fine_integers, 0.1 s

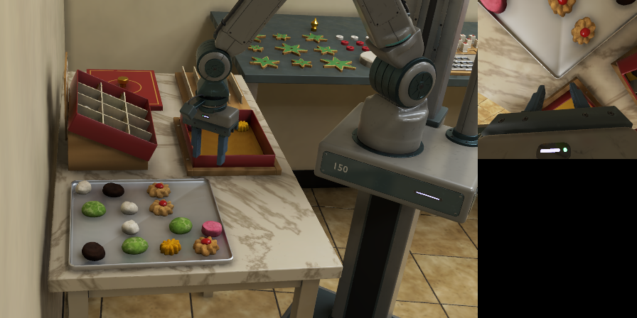R 330 -320 61, -7 0 -100, 3 -100 0, 49. Base. Camera 1488 283 755, -80 -37 -47, -46 88 10
33032,-31960,6058,31380,494,-1072,4904,0,0,0

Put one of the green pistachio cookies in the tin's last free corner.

38354,-30646,5945,31330,1022,-691,4904,-3,0,-1
